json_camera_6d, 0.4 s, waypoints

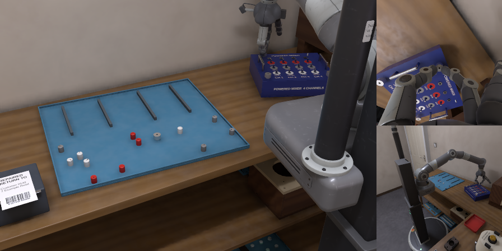R 284 -293 1627, 1 82 58, 37 -54 76, 8, tips 0 -16 176, 30 125 157, 0 14 178, -30 124 157. Base. Camera 1549, 0 -84 -55
{"arm": {"position": [0.284, -0.293, 1.627], "rotation": [-0.930, -0.204, 0.305, 0.366, -0.541, 0.757], "gripper": 0.008, "thumb": [0.000, -0.016, 0.176], "index": [0.030, 0.125, 0.157], "middle": [0.000, 0.014, 0.178], "ring": [-0.030, 0.124, 0.157]}, "base": [0.000, 0.000, 0.000]}

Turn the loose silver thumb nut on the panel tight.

{"arm": {"position": [0.284, -0.286, 1.632], "rotation": [-0.913, -0.227, 0.340, 0.409, -0.532, 0.742], "gripper": 0.007, "thumb": [0.000, -0.017, 0.176], "index": [0.030, 0.125, 0.157], "middle": [0.000, 0.015, 0.179], "ring": [-0.030, 0.124, 0.157]}, "base": [0.000, 0.000, 0.000]}
